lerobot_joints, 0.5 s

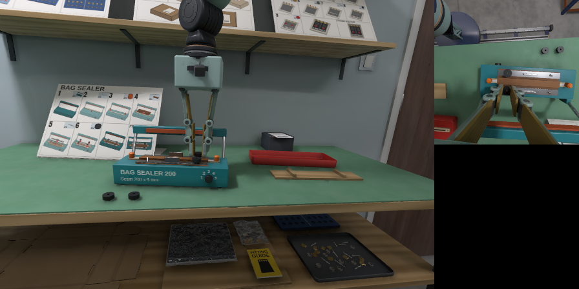R joints 44 30 115 0 35 -123, 513 -470 95, 0 0 -100, 98 -21 0, 23. Torso joints 25. Base. Camera 540 101 237, -14 -96 -23, -99 13 4
{"j1.pos": 44.2, "j2.pos": 30.3, "j3.pos": 114.6, "j4.pos": 0.2, "j5.pos": 35.0, "j6.pos": -122.6, "grip.pos": 13, "t1.pos": 25.2, "forward.pos": 0.0, "left.pos": 0.0, "turn_left.pos": 0.0}

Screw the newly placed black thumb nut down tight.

{"j1.pos": 44.2, "j2.pos": 30.3, "j3.pos": 114.6, "j4.pos": 0.2, "j5.pos": 35.0, "j6.pos": -116.8, "grip.pos": 7, "t1.pos": 25.2, "forward.pos": -0.2, "left.pos": 0.0, "turn_left.pos": 0.0}
